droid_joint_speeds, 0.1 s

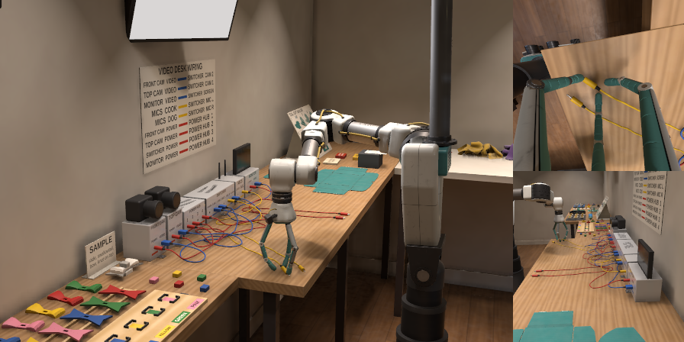R joints 98 28 -106 129 85 -76 140, 422 3 14, 0 1 -100, 78 -63 -1, 40, tips 0 -40 199, 18 10 199, -17 10 199. Torso joints 342. Base. Camera -145 1704 717, 35 -91 -22, -93 -36 0

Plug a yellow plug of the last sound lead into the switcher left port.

[0.00, 0.00, 0.00, 0.00, 0.00, 0.00, 0.00, 0.77, 0.000, -0.002, 0.013, 0.000, 0.000, 0.000, 0.000, 0.000, 0.000, 0.000, 0.000, 0.000, 0.00]
